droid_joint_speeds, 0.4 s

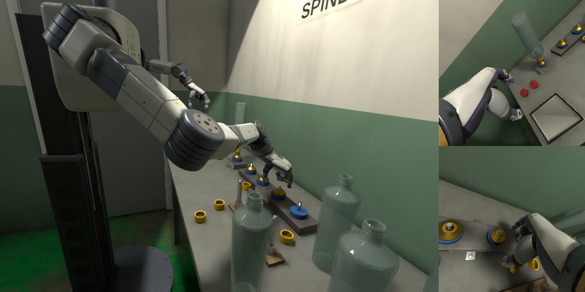R joints 51 27 -72 84 19 -71 75, 628 -128 819, 2 1 -100, 97 -24 2, 51, tips 15 2 124, 15 92 125, 6 44 74, -10 40 66, -21 39 59. L joints 78 113 -86 137 69 -49 32, 360 420 1032, 0 0 -100, -100 0 0, 70, tips 15 -4 124, 23 -89 125, 7 -90 125, -10 -40 66, -21 -39 59. Torso joints 749. Base. Camera 304 -748 1166, 15 94 -30, 99 -15 4

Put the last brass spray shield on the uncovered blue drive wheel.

[-0.22, -0.13, 0.12, -0.11, -0.25, -0.66, 0.91, 0.47, 0.000, 0.000, 0.000, 0.000, 0.000, 0.000, 0.000, 0.000, 0.000, 0.000, 0.000, 0.000, 0.000, 0.000, 0.000, 0.00, 0.00, -0.01, 0.00, -0.01, 0.00, 0.01, 0.27, 0.000, 0.000, 0.000, 0.000, 0.000, 0.000, 0.000, 0.000, 0.000, 0.000, 0.000, 0.000, 0.000, 0.000, 0.000, 0.002, 0.000, 0.000, 0.000]
